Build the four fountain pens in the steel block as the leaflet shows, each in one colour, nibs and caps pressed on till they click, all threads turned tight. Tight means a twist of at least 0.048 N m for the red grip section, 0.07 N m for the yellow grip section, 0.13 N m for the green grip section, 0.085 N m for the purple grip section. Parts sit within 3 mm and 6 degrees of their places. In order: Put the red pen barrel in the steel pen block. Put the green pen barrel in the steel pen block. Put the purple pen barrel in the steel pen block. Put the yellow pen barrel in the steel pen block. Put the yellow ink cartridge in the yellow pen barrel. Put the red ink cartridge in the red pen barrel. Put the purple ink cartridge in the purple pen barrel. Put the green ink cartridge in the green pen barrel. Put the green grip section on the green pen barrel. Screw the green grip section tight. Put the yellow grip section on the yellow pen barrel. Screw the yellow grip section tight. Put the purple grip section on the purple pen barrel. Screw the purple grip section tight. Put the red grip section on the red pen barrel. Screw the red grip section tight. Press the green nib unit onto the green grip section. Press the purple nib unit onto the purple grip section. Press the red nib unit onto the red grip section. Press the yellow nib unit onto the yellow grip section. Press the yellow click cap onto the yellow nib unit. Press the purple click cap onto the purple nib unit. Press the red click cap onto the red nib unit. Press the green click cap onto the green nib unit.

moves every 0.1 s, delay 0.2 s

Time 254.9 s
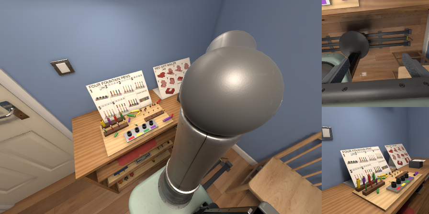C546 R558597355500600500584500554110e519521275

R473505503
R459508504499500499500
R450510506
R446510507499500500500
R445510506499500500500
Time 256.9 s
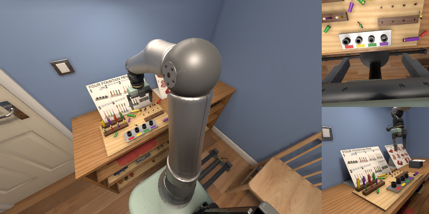C546 R472614364504600495584500554110e513524295

R474504505500500500470
R460514507501500501500e494510530
R451523509502500501460
R447528510502500501466
R446530509501500501460
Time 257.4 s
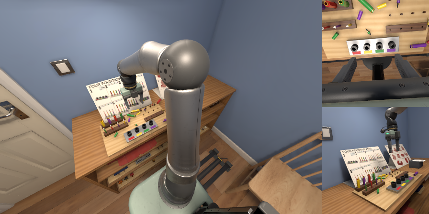C546 R455619367503600496584500554069e510528307

R447531509502500502500
R448533509
R450533508502500501500
R453534508502500501500
R464530507502500502500
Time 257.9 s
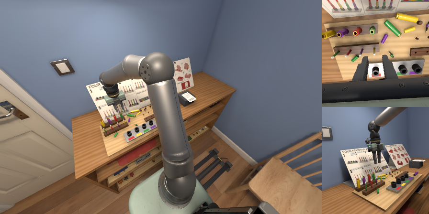C546 R429635372502600498584500554029e498538323

R478524505
R491513502
R497504501
hold
hold
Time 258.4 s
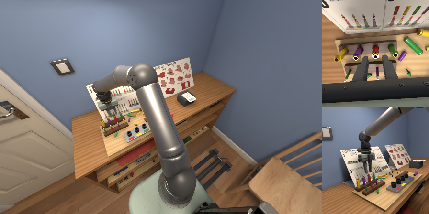C546 R415648374500600500584500554029e485549332

R501510500
R501520501
R500522501
R500517500
R500509500
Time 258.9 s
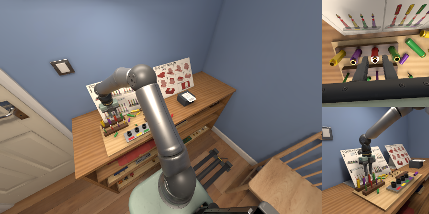C546 R415653374500600500584500554029e484551333

hold
R500500500
R500500500500500500491
hold
hold
hold
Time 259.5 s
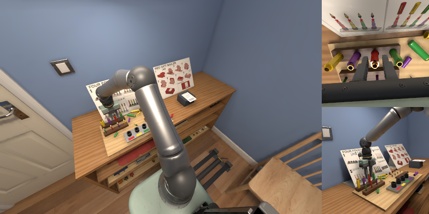C546 R415657374500600500584500554019e483553334

R500500500500500500491
hold
hold
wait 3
R500489500
R500479500
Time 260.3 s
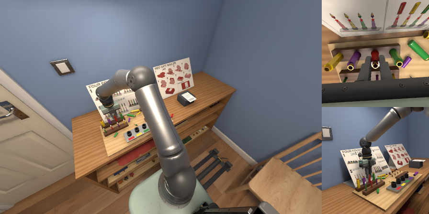C546 R415657374500600500584500554016e483553334

R500473499
R502474497e509490493
R516476485e518480486
R532481471e526469475
R541486460e530465466
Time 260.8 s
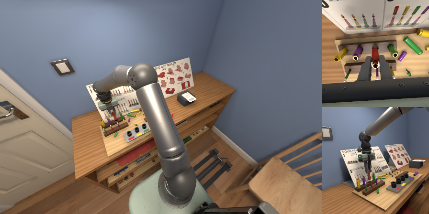C546 R416646374500600500584500554016e486548331

R544492456
R545496456
R543501459
R532508470
R518512482
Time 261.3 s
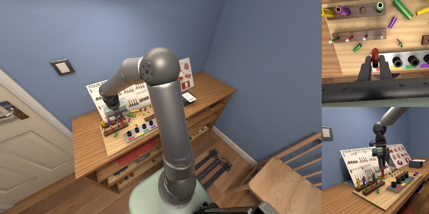C546 R439639351499600501584500554016e503529308

R507509492
hold
hold
hold
hold
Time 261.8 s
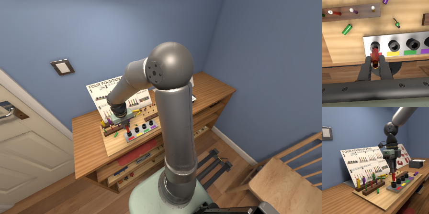C546 R447643344500600500584500554016e505527305

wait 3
R499505500
R499511500500500499500
R500513500
R500513500
R500515500
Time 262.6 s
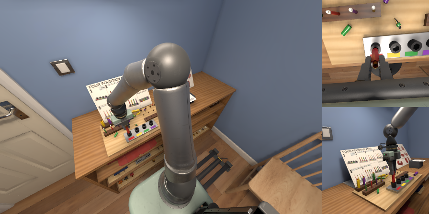C546 R446647344501600500584499554016e503529307

R500516500
R500509500
hold
hold
R500500500500500500513
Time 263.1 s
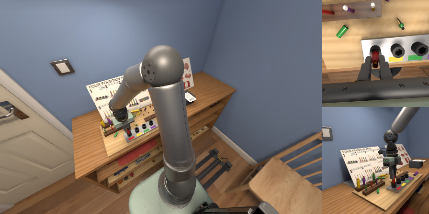C546 R446653344501600500584499554016e501530311

hold
hold
hold
hold
hold
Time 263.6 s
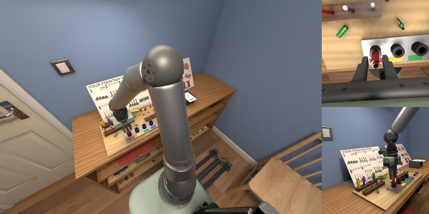C546 R446653344501600500584499554029e501530311

hold
R499488502
R496478508
R487478522
R477483537e495512523
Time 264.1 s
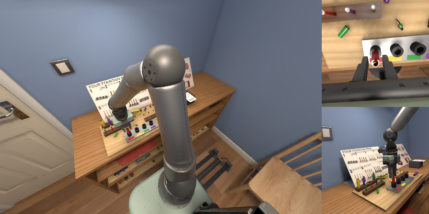C546 R446649345501600500584499554029e502530310

R472490546
R471496549500500501500
R470502548
R473507545
R480512534
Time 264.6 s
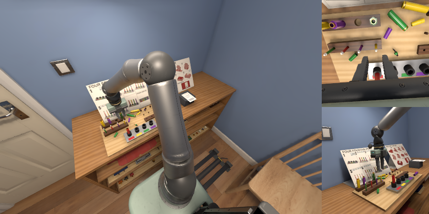C546 R431643370500600499584500554029e496540325

R488514521
R494509509
hold
R500500500
hold
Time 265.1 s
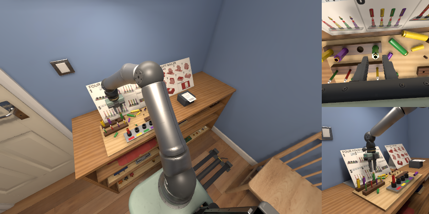C546 R424648380500600500584500554029e490548333

R500501501
R500510500
R500519500
R500521500
R500517500
R500509500
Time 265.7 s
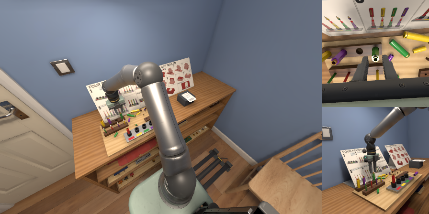C546 R424652380500600500584500554029e489550335

hold
hold
R500500499500500500491
hold
R500500500
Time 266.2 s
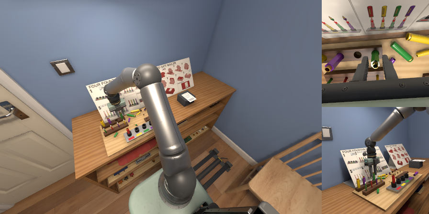C546 R424657380500600500584500554028e488551336

hold
R500500500500500500491
hold
hold
hold
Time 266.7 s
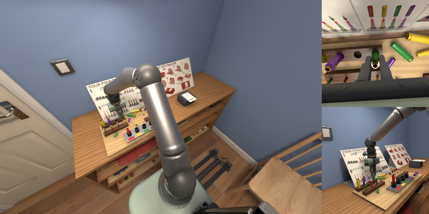C546 R424657380500600500584500554016e488551336

R500490500
R500480500
R500476500e507492495
R503476499e509491494
R515478494
R529480486
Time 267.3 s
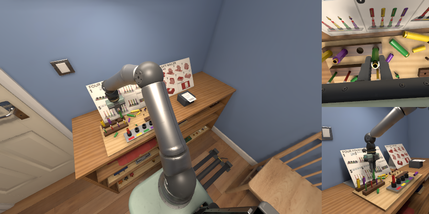C546 R425647380500600500584500554016e491548333

R542485481
R550490477
R553494475
R553496475
R552499476
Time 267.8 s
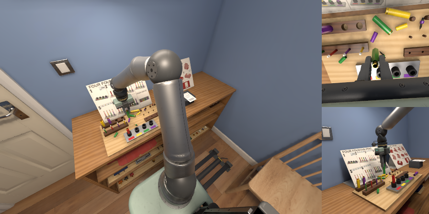C546 R448640369499600500584500554016e506533318

R547503478
R533508484
R519511491
R508508497
R503503499
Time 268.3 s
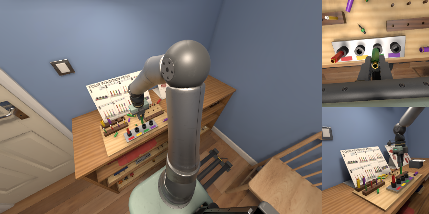C546 R469642360500600500584500554016e513527305

hold
hold
R500505500
R500511500
R500513500
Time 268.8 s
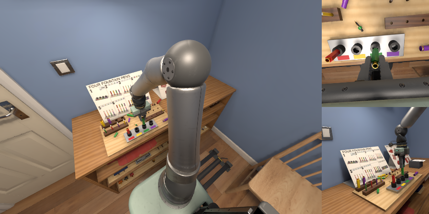C546 R470643359500600500584500554016e513527305

R500513500
R500515500
R500515500e502506514
R500509500e503504510
Re500501503
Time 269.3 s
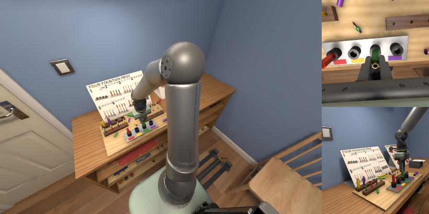C546 R470651359500600500584500554016e513529310

hold
hold
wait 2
R500500500499500501513
hold
R500500500500500500500
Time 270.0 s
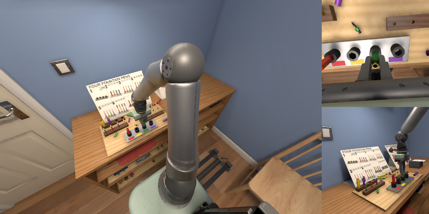C546 R470653359500600500584500554016e513530312

hold
hold
hold
hold
hold
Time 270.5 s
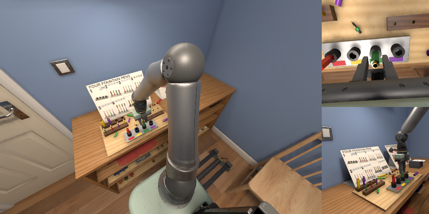C546 R470653359499600499584501554029e513530312

R500488500
R498476501
R487474502
R473479504
R457487506
